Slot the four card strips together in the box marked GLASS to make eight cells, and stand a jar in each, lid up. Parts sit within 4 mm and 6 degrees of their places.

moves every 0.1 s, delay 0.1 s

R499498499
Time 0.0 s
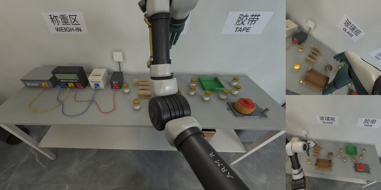C543 R527554373500600500508500600096t515488623i521606624m504606625r487607622l472604602e520568304

R499495498
R499487498e501489499
R498478498e501479497
R498470498501500500500e502471496
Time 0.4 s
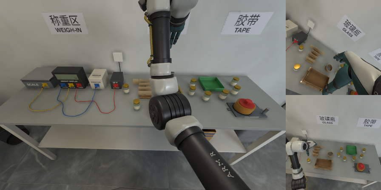C542 R527553374500600500508500600096t515488623i521606624m504606625r487607622l472604602e520567304

R498471498e502471496
R499473499e502472497
R499476500e502474497
R500482501e501479497
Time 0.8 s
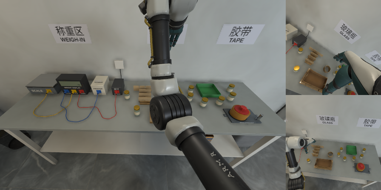C541 R527553378500600500508500600096t515488623i521606624m504606625r487607622l472604602e521566306

R499490500e500486497
hold
hold
R499499499
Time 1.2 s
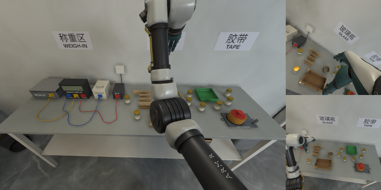C540 R527557379499600500508500600096t515488623i521606624m504606625r487607622l472604602e521569307

hold
hold
hold
Rr500498500
Ri501500500m501500500r500475500l501490505
